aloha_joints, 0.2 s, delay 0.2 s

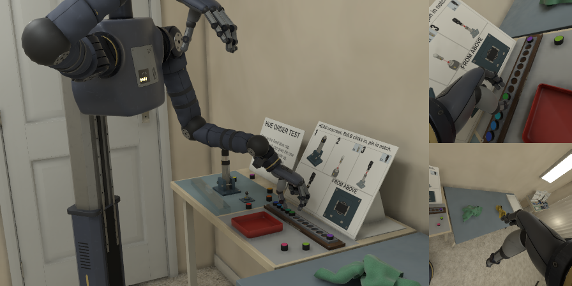R joints 115 67 -72 118 -91 98 -130, 449 -285 604, 0 0 -100, 100 0 0, 96, tips 15 -12 123, 21 106 124, 4 106 125, -13 107 122, -28 104 102. L joints 4 20 -25 95 -4 -58 39, 507 201 52, 4 1 -100, -99 -12 -4, 32, tips 15 -24 124, 24 -71 126, 6 -70 125, -10 -40 66, -22 -39 59. Torso joints 921. Base. Camera 944 -1421 705, -38 89 -25, 92 39 -4
[0.075, 0.351, -0.443, 1.659, -0.062, -1.013, 0.680, 0.33, 0.015, -0.024, 0.124, 0.024, -0.071, 0.126, 0.006, -0.070, 0.125, -0.010, -0.040, 0.066, -0.022, -0.039, 0.059, 2.002, 1.172, -1.260, 2.057, -1.591, 1.709, -2.270, 1.00, 0.015, -0.012, 0.123, 0.021, 0.106, 0.124, 0.004, 0.106, 0.125, -0.013, 0.107, 0.122, -0.028, 0.104, 0.102, 0.921, 0.000, 0.000, 0.000]

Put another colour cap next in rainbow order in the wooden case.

[0.217, 0.389, -0.528, 1.625, 0.156, -1.010, 0.475, 0.33, 0.015, -0.024, 0.124, 0.024, -0.071, 0.126, 0.007, -0.071, 0.125, -0.010, -0.040, 0.066, -0.021, -0.039, 0.059, 2.002, 1.174, -1.260, 2.057, -1.591, 1.708, -2.272, 1.00, 0.015, -0.012, 0.123, 0.021, 0.106, 0.124, 0.004, 0.106, 0.125, -0.013, 0.107, 0.122, -0.028, 0.104, 0.102, 0.921, 0.000, 0.000, 0.000]
